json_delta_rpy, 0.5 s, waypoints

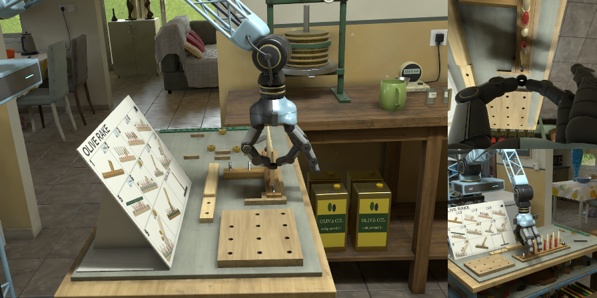R 881 -106 111, 0 1 -100, 100 2 0, 13, tips 0 -20 158, 30 100 173, 0 16 160, -30 100 173. Base. Camera 835 -1228 565, -6 94 -34, 100 5 -5

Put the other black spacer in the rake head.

{"arm": {"position": {"x": 0.5, "y": 0.1, "z": -36.2}, "rotation": {"roll": -0.2, "pitch": -0.6, "yaw": 0.1}, "grip": 0.00, "thumb": {"thumb_x": 0.0, "thumb_y": 3.5, "thumb_z": -1.6}, "index": {"index_x": 0.0, "index_y": 0.0, "index_z": -0.1}, "middle": {"middle_x": 0.0, "middle_y": -5.2, "middle_z": -2.3}, "ring": {"ring_x": 0.0, "ring_y": 0.2, "ring_z": -0.1}}, "base": {"forward": 0.3, "left": 0.0, "turn_left": 0.0}}
